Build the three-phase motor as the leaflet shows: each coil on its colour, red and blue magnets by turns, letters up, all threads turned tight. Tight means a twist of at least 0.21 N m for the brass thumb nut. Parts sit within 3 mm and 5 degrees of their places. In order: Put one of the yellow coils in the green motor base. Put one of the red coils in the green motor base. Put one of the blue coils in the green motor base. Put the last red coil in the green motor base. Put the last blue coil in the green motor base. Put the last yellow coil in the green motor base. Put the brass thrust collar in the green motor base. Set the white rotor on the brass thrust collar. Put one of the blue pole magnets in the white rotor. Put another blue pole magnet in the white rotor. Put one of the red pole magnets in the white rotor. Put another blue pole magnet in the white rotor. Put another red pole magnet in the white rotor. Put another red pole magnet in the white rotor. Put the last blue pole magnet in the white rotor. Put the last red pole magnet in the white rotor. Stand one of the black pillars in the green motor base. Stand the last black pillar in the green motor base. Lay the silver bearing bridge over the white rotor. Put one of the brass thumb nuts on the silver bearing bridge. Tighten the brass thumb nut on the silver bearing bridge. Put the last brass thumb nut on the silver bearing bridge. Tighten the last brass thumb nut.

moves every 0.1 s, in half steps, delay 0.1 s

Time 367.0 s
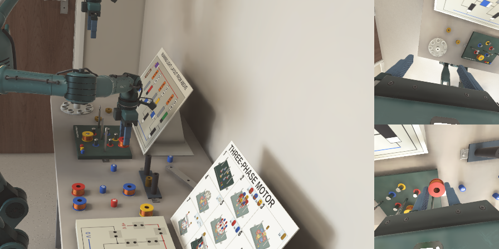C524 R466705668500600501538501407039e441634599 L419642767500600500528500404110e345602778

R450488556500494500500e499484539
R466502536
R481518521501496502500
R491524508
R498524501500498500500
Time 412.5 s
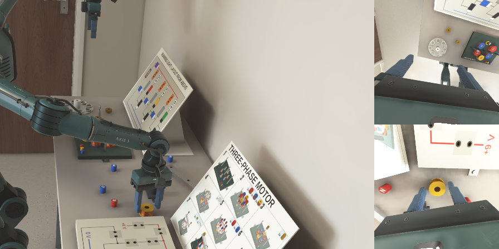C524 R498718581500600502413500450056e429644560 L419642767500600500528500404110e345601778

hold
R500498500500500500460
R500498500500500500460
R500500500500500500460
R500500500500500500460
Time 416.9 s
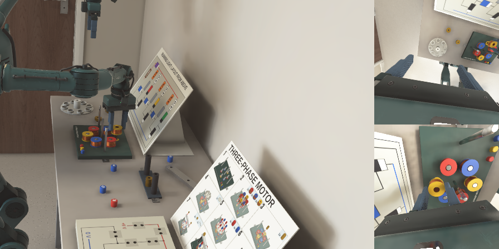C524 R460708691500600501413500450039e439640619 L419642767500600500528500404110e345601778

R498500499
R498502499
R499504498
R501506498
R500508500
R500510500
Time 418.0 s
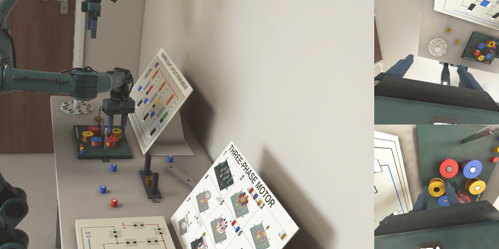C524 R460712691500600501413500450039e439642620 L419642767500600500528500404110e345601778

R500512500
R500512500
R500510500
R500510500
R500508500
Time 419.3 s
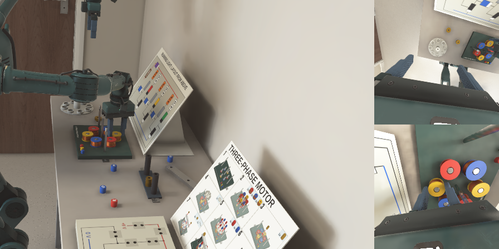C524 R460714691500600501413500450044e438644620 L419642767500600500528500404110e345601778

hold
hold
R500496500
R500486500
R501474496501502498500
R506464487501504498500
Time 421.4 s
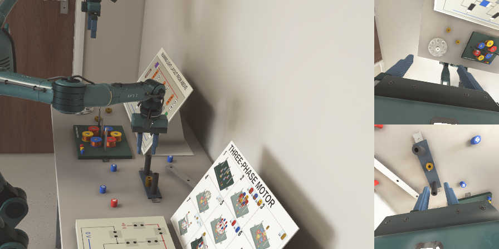C524 R493697625501600502401501485036e436634575 L419642767500600500528500404110e345601778

R514540473500508500500
R505552489498508499500
R501544496
R500526500500502500500
R499512502
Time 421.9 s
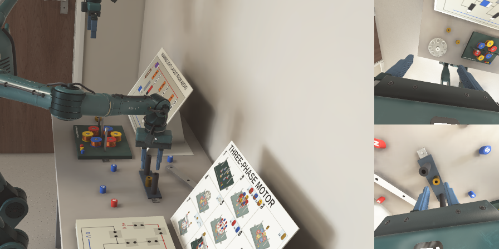C524 R496706620501600501400501491036e436639575 L419642767500600500528500404110e345601778

hold
hold
R502510499
R502524499
R502538499
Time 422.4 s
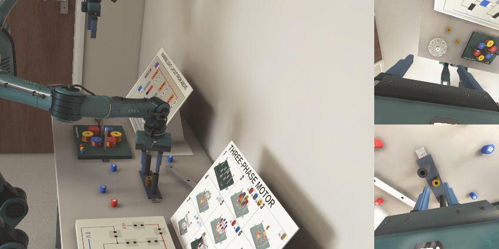C524 R497709620501600502400501491036e437641575 L419642767500600500528500404110e345601778

R502542499
R500536500
R500524500
R500512500
hold
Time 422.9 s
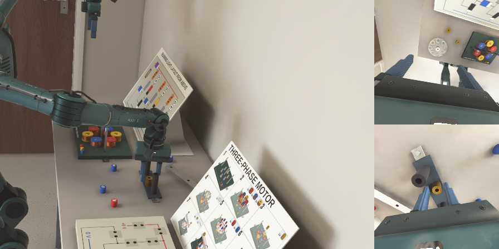C524 R497717620500600502400501491036e437645577 L419642767500600500528500404110e345601778

hold
R500500500500500500464
hold
hold
hold
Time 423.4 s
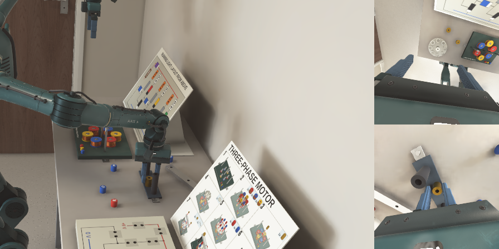C524 R497718620501600502400501491021e437645577 L419642767500600500528500404110e345601778

hold
hold
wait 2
R500488500
R500474500
R500460500500496500500e498474493
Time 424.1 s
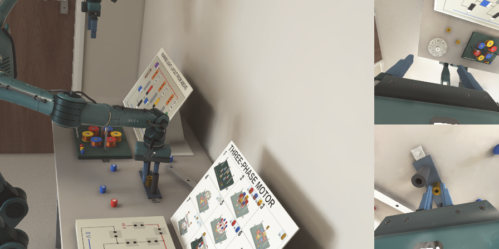C524 R497715620501600502400501491020e437644576 L419642767500600500528500404110e345601778

R500450500500492500500
R499438504500484500500
R492432512500478500500
R477444533500474500500
R461464553500472500500
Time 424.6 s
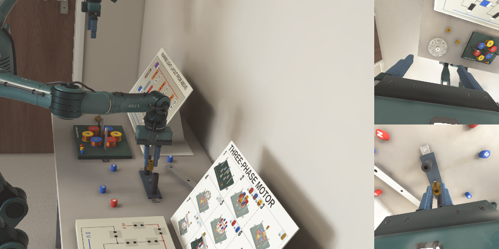C524 R494700623501600502403501476020e436636574 L419642767500600500528500404110e345601778

R449478570500470500500
R444480581500468500500e506482521
R440482586500466500500
R441484584500464500500
R441484584500464500500
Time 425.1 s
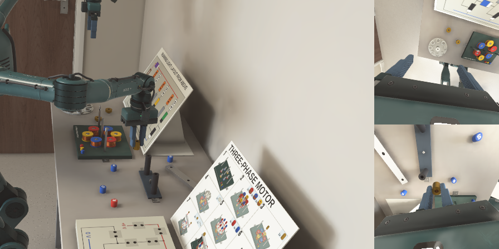C524 R479695644501600502415502447020e438633580 L419642767500600500528500404110e345601778

R441484584500466500500
R439484584500466500500e510488549
R439484584500466500500e508482555
R440484586500466500500
R441484584500464500500
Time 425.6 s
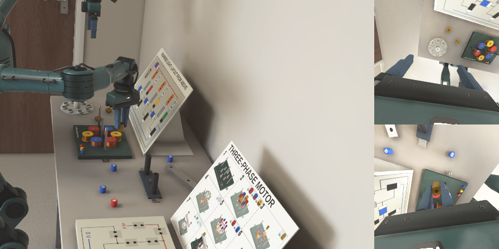C524 R463691666501600501436502423020e440630594 L419642767500600500528500404110e345601778

R441484583502466501500
R445484579502468501500
R452488567500472500500
R463492554500478500500
R477506535500482500500e497500530
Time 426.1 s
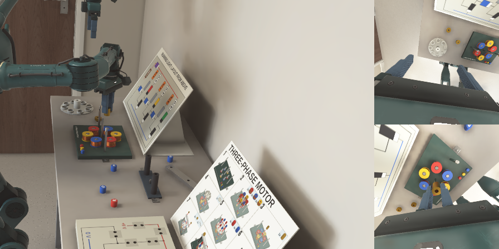C524 R449687685501600502459502409020e440629610 L419642767500600500528500404110e345601778

R488520517500486500500e499504518
R496526507e500510506
R499522502e501508504
R500512500e501506498
Re501504498
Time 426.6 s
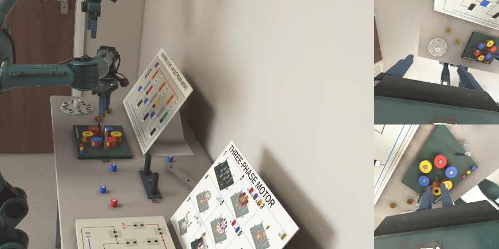C524 R447692688501600502465502406020e440631612 L419642767500600500528500404110e345601778

hold
hold
hold
R499504498499498502500
R499506498
R498510499
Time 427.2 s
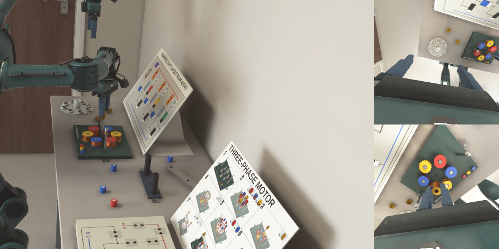C524 R447693688500600502466501406020e440632612 L419642767500600500528500404110e345601778

R500510500
R500510500
R500510500
R500510500
R500510500
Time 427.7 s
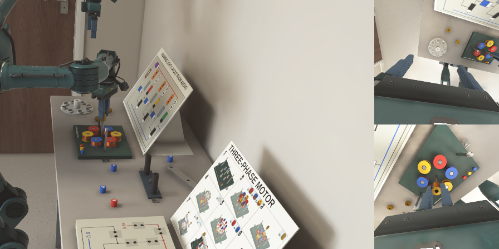C524 R447696687500600502466501406020e440633612 L419642767500600500528500404110e345601778

hold
R500502500
hold
hold
R500512500
R500526500
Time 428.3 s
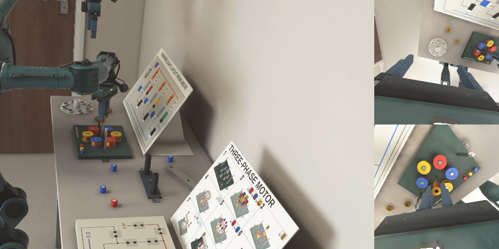C524 R447698688500600502466502406020e440634612 L419642767500600500528500404110e345601778

R500540500
R500546500
R498550499e499522502
R498548499e499522504
R500542500e499518504
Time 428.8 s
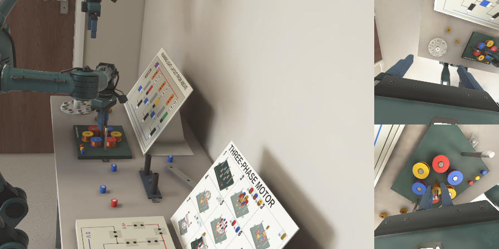C524 R447710688500600502466502406020e440640613 L419642767500600500528500404110e345601778

R500534500
R498524499
R498514499
hold
R500502500
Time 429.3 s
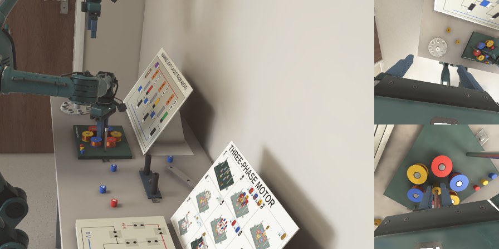C524 R447715688500600501466501406020e440643614 L419642767500600500528500404110e345601778

hold
hold
R500500500
hold
hold
hold
R500500500500500500510
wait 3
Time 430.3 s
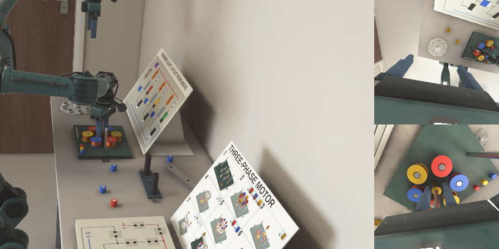C524 R447715688500600501466501406030e440643614 L419642767500600500528500404110e345601778

R500496500 L500504500500500500460
R500484500 L497516497500500500460
R500464500 L494534494500500500460
R500438500500498500500 L488560490
R500416500501496502500 L485580487e489546524
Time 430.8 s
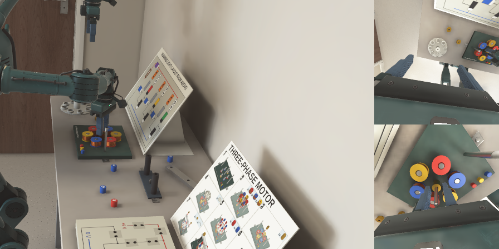C524 R447708688500600502466502406030e440639613 L417649766500600500528500404110e344604780

R502402499500494500500 L483592487e489560528
R503400489500494500500 L484598485500502500460e491556524
R505408470500494500500 L482600484500502500460e490548518
R510424447499494502500 L482598482500500500460e491550516
R513448422498494501500 L482598484498500499468e494548513
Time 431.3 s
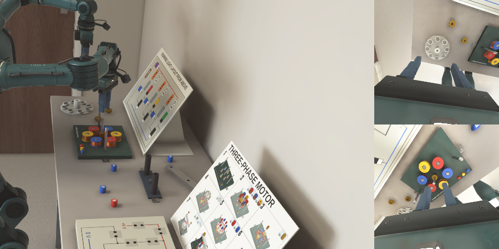C524 R448683681500600502472502404030e440627605 L413675762500600500528500404065e342619785

R515470408500494500500 L484598485e495534509
R516486398500494500500 L484598485e495538509
R519492395 L486590485e502540507
R519494397498494501500 L490576493e505528504
R517496396499494502500 L495558496
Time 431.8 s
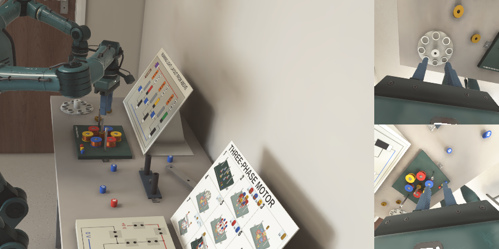C524 R453678655500600502477502403030e437626580 L410700759500600500528500404042e342628787

R517496396500494500500 L498538499
R519496397500494500500 L500522500
R518494399498494501500e459502423
R517494403498494501500e458504431 L500502500
R514494414e461506442
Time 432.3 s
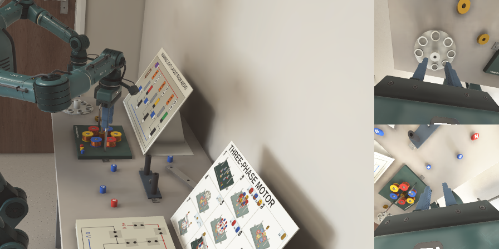C524 R458677628500600502482502402030e427628558 L409705758500600500528500404042e343630787

R511500430500496500500e467506457
R508510452
R504516472
R502520488
R501518498498498499500
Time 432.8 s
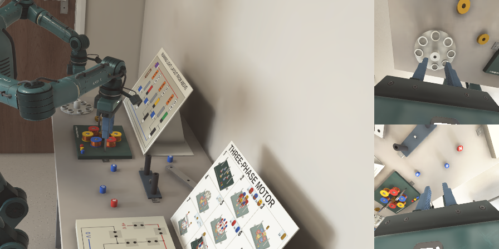C524 R460680616500600502484502401030e422630550 L409705758500600500528500404042e343630787

R500510500
R500504500500500500500
hold
hold
L501514504500502500500
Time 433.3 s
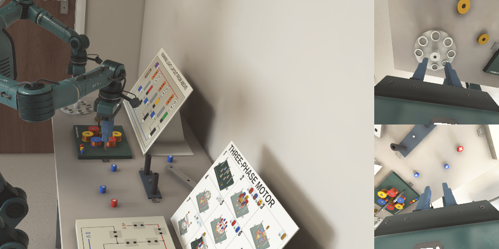C524 R460681616500600502485502401030e422631551 L409705758500600500528500404042e343630787

L502530509
L502542507e508522500
L501546504
L499540502
L500528500
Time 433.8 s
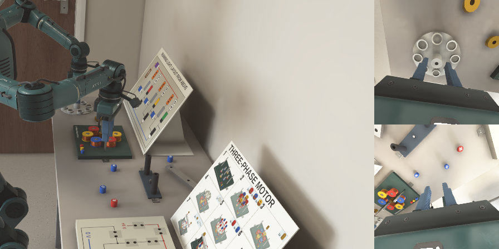C524 R460681616500600502485502401030e422631551 L410715760500600500527500404042e345634787

L500514500
L500506500
hold
L500500500502500501460
L500500500502500501460
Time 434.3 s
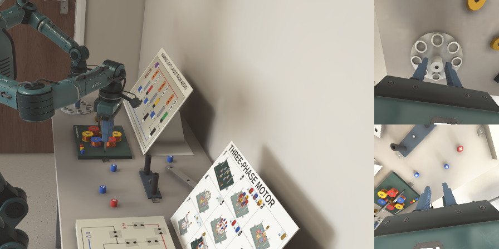C524 R460681616500600502485502401030e422631551 L410717760500600500527500404039e345634787

L500500500500500500461
hold
hold
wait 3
L500484500
L500466500500502500500
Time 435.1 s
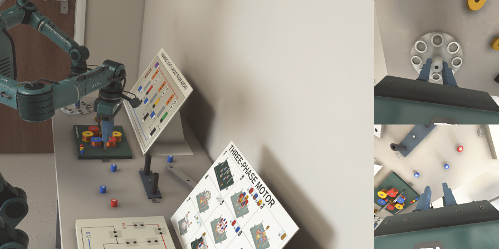C524 R460681616500600502485502401030e422631551 L410717760500600500527500404026e345634787

L501436498
L502410499500504500500
L504396493500506500500e485470500
L510396482500506500500e501468496
L522414456500506500500e528462490
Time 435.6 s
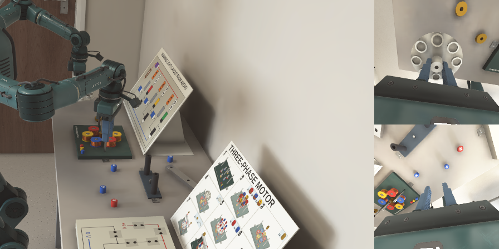C524 R460681616500600502485502401030e422630551 L410696759501600500524500403026e342628787

L533438433499506502500e558464482
L545466415500506500500e579468474
L550486404500506500500e590474467
L550498398500506500500e594476458
L550500398500506500500e592480451
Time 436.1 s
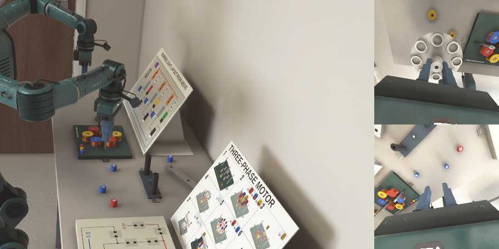C524 R460681616500600502485502401030e422630551 L421685738500600501518501402026e362620780

L550498398e588484445
L550498398498506499500e584486438
L550498398498506499500
L551498401501506498500
L549498400501506498500
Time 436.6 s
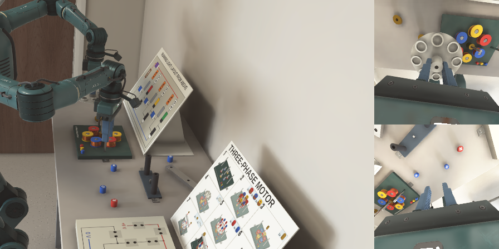C524 R460681616500600502485502401030e422631551 L434685711499600501513501401026e385617763

L549498402498506499500
L543500413498506499500e553500422
L537502428
L525510451501504498500
L514522473
